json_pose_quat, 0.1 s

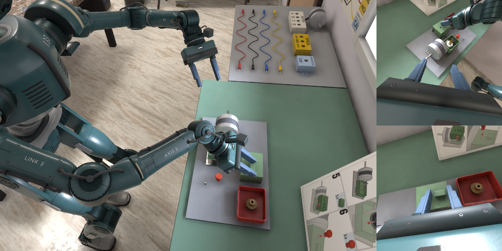R 708 -45 829, 73 1 -68, 2 -100 0, 37. L 544 201 943, 41 -59 -70, -82 -57 0, 60. Base. Camera 635 -497 1531, -16 63 -76, 98 18 -5
{"right": {"position": [0.708, -0.045, 0.829], "rotation": [0.002, -0.916, -0.009, -0.401], "gripper": 0.037}, "left": {"position": [0.544, 0.201, 0.943], "rotation": [0.179, 0.817, -0.425, 0.347], "gripper": 0.060}, "base": [0.000, 0.000, 0.000]}

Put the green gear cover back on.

{"right": {"gripper": 0.000}}
